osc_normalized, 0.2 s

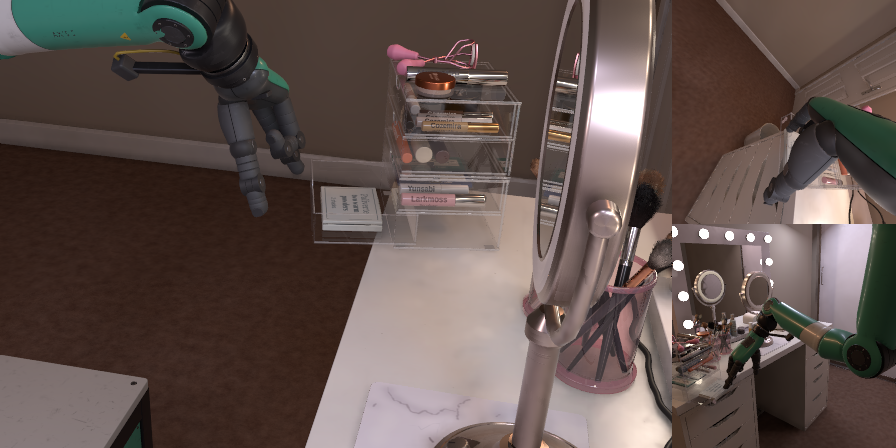R 529 22 68, 30 -3 -95, 11 99 0, 75, tips 22 -7 154, 22 122 155, 8 54 92. Camera 757 -874 469, -15 88 -45, 98 19 5

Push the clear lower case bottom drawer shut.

[-0.024, -0.022, -0.123, -0.006, -0.004, -0.043, -0.25, 0.000, 0.000, 0.000, 0.000, 0.000, 0.000, 0.000, 0.000, 0.000]
